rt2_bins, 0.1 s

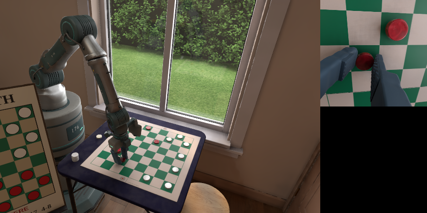R 515 -126 730, 4 13 -99, 34 93 13, 29. Base. Camera 856 -853 1484, -21 84 -50, 96 28 7

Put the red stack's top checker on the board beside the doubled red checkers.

0 128 128 128 128 128 128 145 128 128 128
